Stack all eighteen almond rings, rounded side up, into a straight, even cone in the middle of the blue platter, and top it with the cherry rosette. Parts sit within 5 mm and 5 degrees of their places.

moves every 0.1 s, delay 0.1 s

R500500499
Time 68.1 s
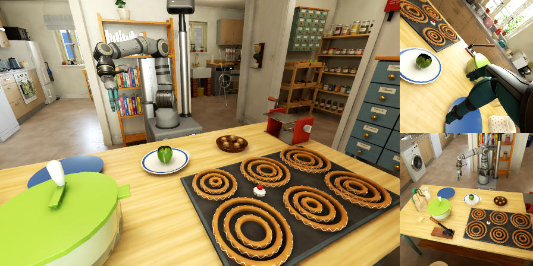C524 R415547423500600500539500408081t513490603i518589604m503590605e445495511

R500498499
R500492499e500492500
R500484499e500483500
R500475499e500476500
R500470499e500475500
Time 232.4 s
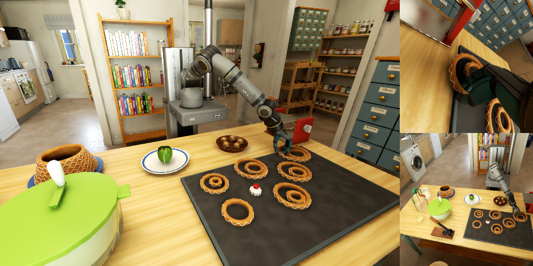C524 R589602425491600501599509487015t513527604i517554606m503555605e509506451

Rt500505500
hold
hold
Rt500506497i500493498m500497499
Rt501513495i500489497m500495499
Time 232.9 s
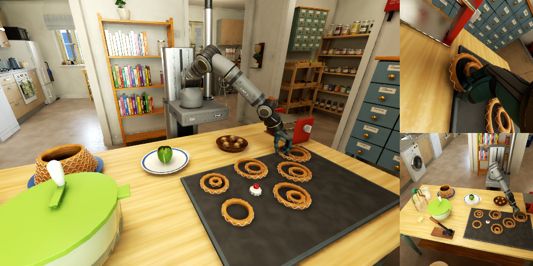C524 R588602425491600501599509487010t513532604i518553606m503554605e509506451

Rt502517492i500485495m500494498
hold
Rt502517493m501495498
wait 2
R499496500
R499491500
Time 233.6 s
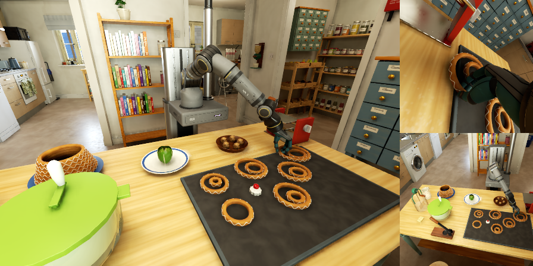C524 R588602425490600501599510487008t513533604i519552605m504553605e509506451

R499482500
R499475500
R500465500
R500458500
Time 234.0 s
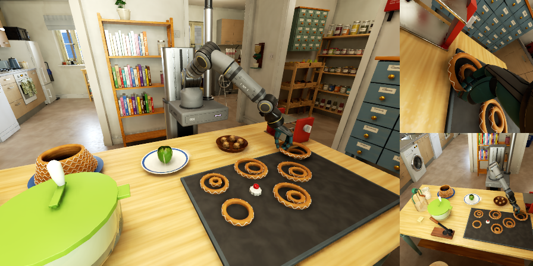C524 R588595425490600501599510487008t513533604i519552605m504554605e508503452

R500449500
R499443500
R499441499
R498443499
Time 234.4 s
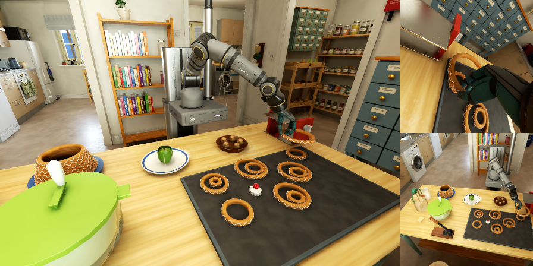C524 R588580425490600501599510487007t513533604i519552605m504554605e504495456

R495451498500501500500
R490461496500503500500
R480474492500507500500
R470484488501510500500
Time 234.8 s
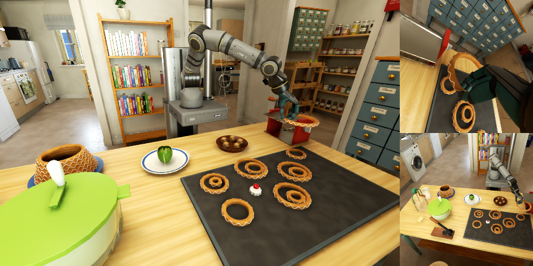C524 R586560424490600501598510485007t513533604i519552605m504554605e500487461

R459492484501514500500
R451496481500517500500
R442498480500520500500t503516493i498487495m499494497
R436498479500522500500
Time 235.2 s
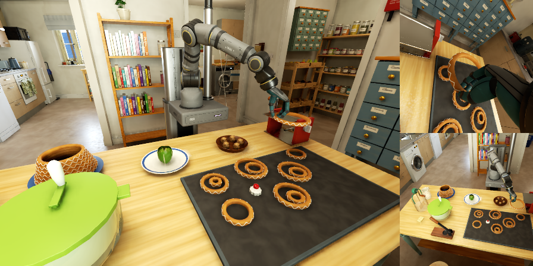C524 R572557419491600503594510468007t513533604i519552605m504554605e493481466

R432498478500524501500
R431499479500524501500e480487524
R430499480501524501500
R429500481501524500500
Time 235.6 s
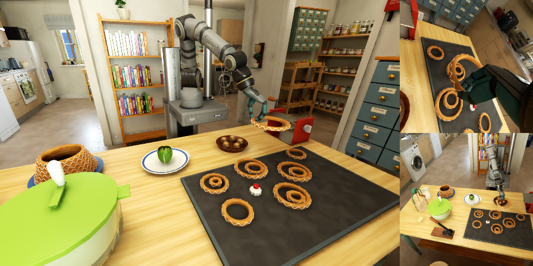C524 R551557412492600505583510445007t513533604i517552605m503553604e484475475

R429500482500525500500
R429501483500525500500
R429501484500525501500
R429501486500524501500
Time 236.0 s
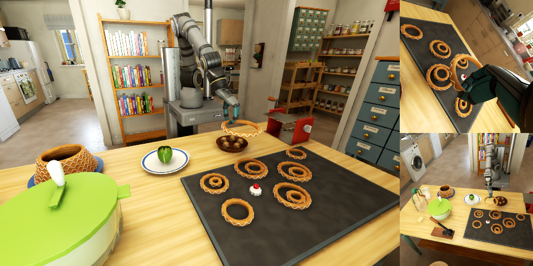C524 R522557404495600508559510420007t513533604i517552605m503553604e480472483

R429502487500525501500
R428503489500525500500
R428503490500525500500
R428503491500524500500
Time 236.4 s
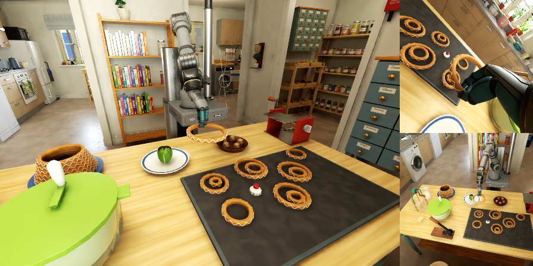C524 R499558400497599510535510407007t513533604i517552605m503553604e478471486

R428504492500524501500
R427505494500525501500m501496499
R428505495500525501500
R428505496500525501500
